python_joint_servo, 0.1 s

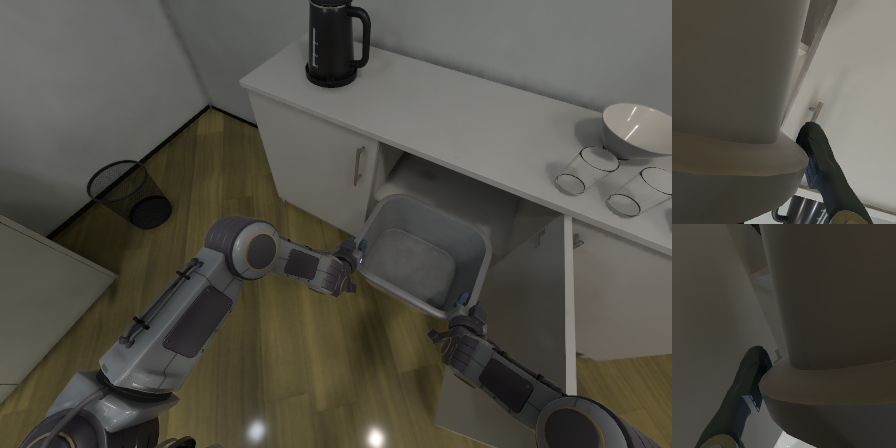R joints 99 2 21 85 21 49 10, 549 -164 570, 88 -6 -47, 15 97 17, 19. L joints 97 7 26 85 19 50 2, 550 161 572, 88 5 -47, -15 97 -17, 20. Torso joints 215. Base. Camera 218 35 1243, 45 27 -85, 51 -86 0
right.servo_j([1.720, 0.038, 0.361, 1.485, 0.362, 0.857, 0.182])
right.gripper.move(0.019)
left.servo_j([1.696, 0.121, 0.456, 1.487, 0.332, 0.878, 0.036])
left.gripper.move(0.020)
torso.move(0.215)
base.move(0.000, 0.000, 0.000)

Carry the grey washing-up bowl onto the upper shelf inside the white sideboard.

right.servo_j([1.738, 0.042, 0.360, 1.500, 0.360, 0.859, 0.179])
right.gripper.move(0.000)
left.servo_j([1.719, 0.120, 0.437, 1.508, 0.305, 0.883, 0.026])
left.gripper.move(0.000)
torso.move(0.192)
